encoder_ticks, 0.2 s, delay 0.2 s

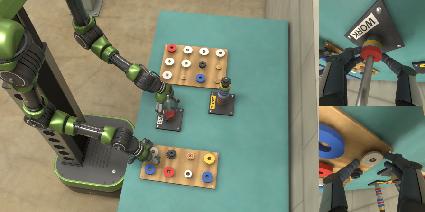R joints 5 -16 100 -7 -42 -125, 453 -203 21, 26 41 -87, -70 70 12, 56, tips 0 -37 145, 12 36 146, -12 36 146. L joints -32 -2 91 -32 -61 -83, 500 -14 49, 25 -40 -88, 70 70 -12, 37, tips 0 27 144, 12 -28 146, -12 -25 146. Torso joints 764. Base. Camera 672 -815 1604, -13 47 -87, 99 16 -6
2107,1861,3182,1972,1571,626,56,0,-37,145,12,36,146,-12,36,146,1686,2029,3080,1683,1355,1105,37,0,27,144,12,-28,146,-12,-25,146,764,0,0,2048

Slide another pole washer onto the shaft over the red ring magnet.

2107,1861,3181,1972,1570,627,41,0,-28,145,12,28,146,-12,28,146,1689,2012,3100,1686,1353,1100,42,0,30,145,12,-32,147,-12,-29,146,764,0,0,2048
